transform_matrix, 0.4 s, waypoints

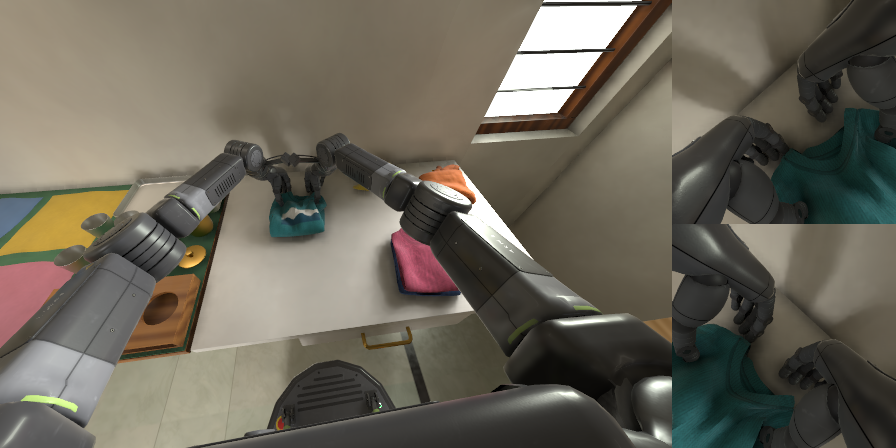R 666 -16 854, -17 11 -98, 96 26 -14, 58, tips 15 10 124, 21 83 126, 4 83 125, -13 84 122, -28 86 109. L 669 82 854, -18 -12 -98, -96 26 14, 58, tips 15 -10 125, 21 -83 125, 4 -83 125, -13 -84 122, -27 -86 109. Base. Head -8 48. Camera 92 -11 1381, 63 -9 -77, -14 -99 1
right matrix: -0.236 0.956 -0.173 0.666 0.959 0.258 0.114 -0.016 0.154 -0.139 -0.978 0.854; gripper: 0.058; thumb: 0.015 0.010 0.124; index: 0.021 0.083 0.126; middle: 0.004 0.083 0.125; ring: -0.013 0.084 0.122; little: -0.028 0.086 0.109
left matrix: -0.234 -0.956 -0.175 0.669 -0.959 0.256 -0.119 0.082 0.159 0.140 -0.977 0.854; gripper: 0.058; thumb: 0.015 -0.010 0.125; index: 0.021 -0.083 0.125; middle: 0.004 -0.083 0.125; ring: -0.013 -0.084 0.122; little: -0.027 -0.086 0.109
base: 0.000 0.000 0.000
head: -0.140 0.837

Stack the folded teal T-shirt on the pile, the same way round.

right matrix: -0.237 0.956 -0.172 0.666 0.959 0.258 0.114 -0.015 0.154 -0.138 -0.978 0.851; ring: -0.013 0.083 0.121
left matrix: -0.234 -0.956 -0.174 0.669 -0.959 0.256 -0.118 0.082 0.158 0.140 -0.978 0.851; thumb: 0.015 -0.011 0.125; ring: -0.012 -0.084 0.122
